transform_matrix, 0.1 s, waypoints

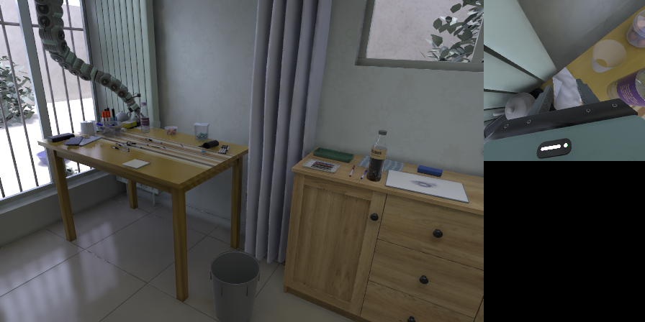R 541 -263 816, 41 -33 -85, -62 -78 0, 55. Base. Camera -1388 -1657 1333, 90 28 -34, 31 -95 4
matrix: 0.665 -0.623 0.412 0.541 -0.528 -0.782 -0.331 -0.263 0.528 0.003 -0.849 0.816; gripper: 0.055
base: 0.000 0.000 0.000

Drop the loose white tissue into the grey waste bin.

matrix: 0.667 -0.620 0.413 0.542 -0.523 -0.784 -0.334 -0.265 0.531 0.006 -0.847 0.796
base: 0.000 0.000 0.001
